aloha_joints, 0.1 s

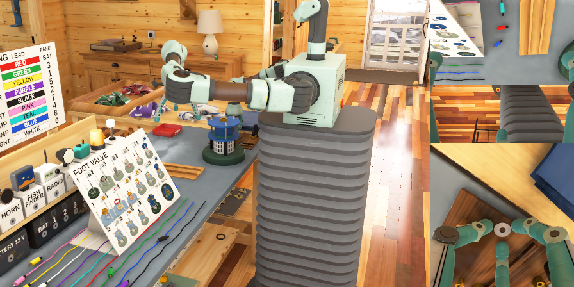R joints 70 58 -91 62 -114 81 -23, 509 -519 803, 0 0 -100, -100 -8 0, 30, tips 0 -23 147, 20 12 146, -20 12 146. L joints 96 30 -81 95 -129 128 -40, 512 136 1084, 0 0 -100, 48 -88 0, 142, tips 0 88 144, 76 -44 143, -76 -44 143. Torso joints 397. Base. Camera -229 1597 1601, 35 -86 -36, -93 -37 -1
[1.679, 0.518, -1.409, 1.651, -2.253, 2.226, -0.707, 1.00, 0.000, 0.088, 0.144, 0.076, -0.044, 0.143, -0.076, -0.044, 0.143, 1.214, 1.011, -1.593, 1.090, -1.991, 1.409, -0.395, 0.21, 0.000, -0.023, 0.147, 0.020, 0.012, 0.146, -0.020, 0.012, 0.146, 0.397, 0.000, 0.000, 0.000]

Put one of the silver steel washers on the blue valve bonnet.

[1.679, 0.517, -1.409, 1.649, -2.253, 2.226, -0.708, 1.00, 0.000, 0.088, 0.144, 0.076, -0.044, 0.143, -0.076, -0.044, 0.143, 1.212, 1.009, -1.593, 1.085, -1.989, 1.408, -0.398, 0.15, 0.000, -0.015, 0.147, 0.013, 0.008, 0.146, -0.013, 0.008, 0.146, 0.397, 0.000, 0.000, 0.001]
